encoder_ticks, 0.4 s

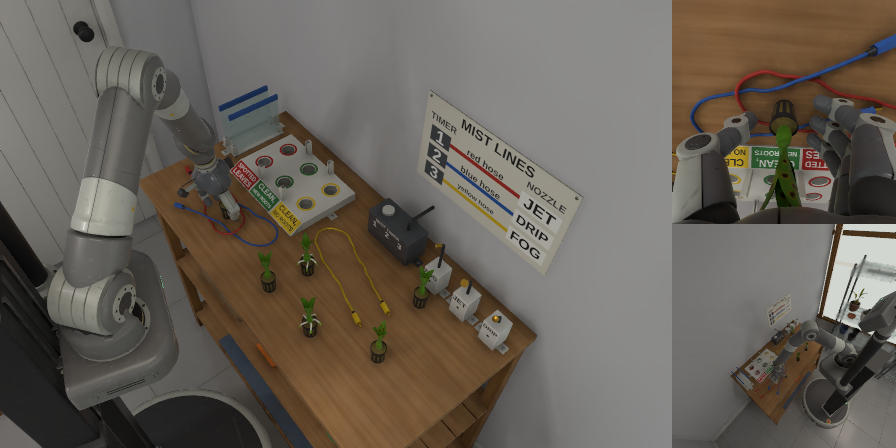R joints -53 44 6 108 -31 28 -33, 373 447 49, 13 4 -99, -26 97 0, 71, tips 0 -49 176, 30 46 178, 0 46 178, -30 46 178. Torso joints 876. Camera 240 -674 1258, 25 59 -77, 92 -39 0
1447,2552,2116,3277,1694,2361,1671,71,0,-49,176,30,46,178,0,46,178,-30,46,178,876

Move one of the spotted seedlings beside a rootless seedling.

1447,2552,2116,3277,1694,2359,1672,53,0,-37,176,30,34,178,0,34,178,-30,34,178,876
